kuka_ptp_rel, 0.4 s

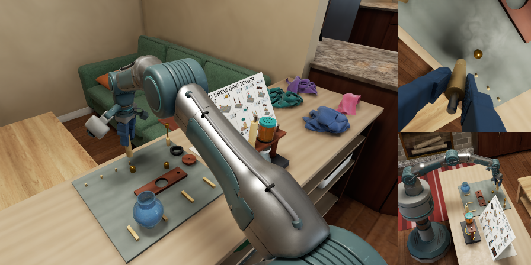R joints -5 64 49 6 60 -43, 799 95 132, 10 10 -99, -71 70 0, 23. Torso joints 229. Base. Camera -33 223 713, 73 -39 -56, -47 -88 0

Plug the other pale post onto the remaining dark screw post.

PTP_REL {A1 6.10, A2 -10.60, A3 12.58, A4 1.18, A5 -1.18, A6 -6.71}
GRIP(13.6)
